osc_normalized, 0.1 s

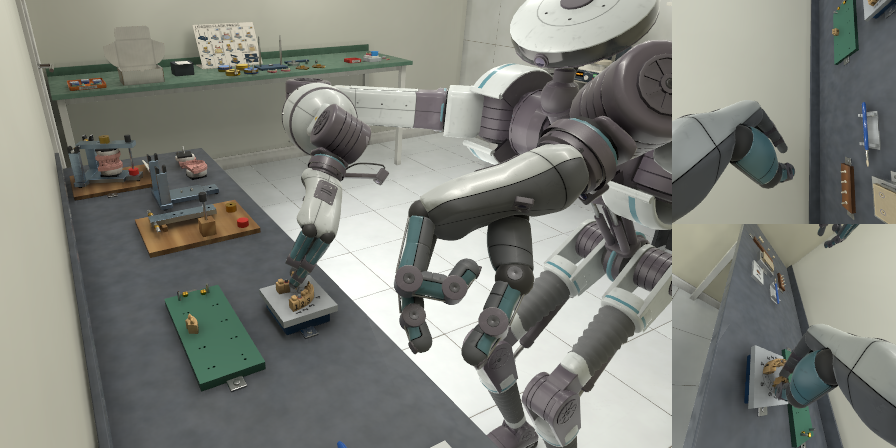R 746 -12 72, 41 -12 -90, 49 87 10, 1, tips 22 43 153, 24 74 155, 9 55 82. L 807 422 263, 54 46 -70, -71 70 -8, 10, tips 21 -36 153, 23 -80 155, 9 -55 93. Base. Camera 1046 670 527, -43 -79 -44, -88 48 0

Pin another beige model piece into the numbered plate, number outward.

[0.004, -0.009, -0.002, 0.000, 0.000, 0.000, 1.00, 0.000, 0.000, 0.000, 0.000, 0.000, 0.000, 0.000, 0.000, 0.000, 0.000, 0.000, 0.000, 0.000, 0.000, 0.000, 0.83, 0.000, 0.000, 0.000, 0.000, 0.000, 0.000, 0.000, 0.000, 0.000, 0.000, 0.000, 0.000]
